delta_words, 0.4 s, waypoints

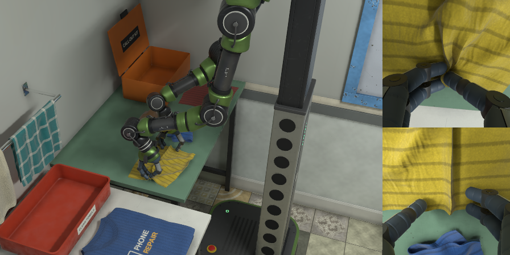R -81 1380 1676, -4 100 2, -94 -4 34, 49, tips 0 -34 145, 12 32 147, -12 32 147. L -159 1385 1494, -2 100 1, 94 2 -34, 0, tips 0 5 141, 12 -8 144, -12 -7 144. Base. Camera 1401, 1 60 80, 100 -1 0

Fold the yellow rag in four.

R right 4 down 3 near 4 close 7t500503500i500498500m500498500 L right 1 down 2 tipaway 0t500490495i500511496m500511496 B500500500
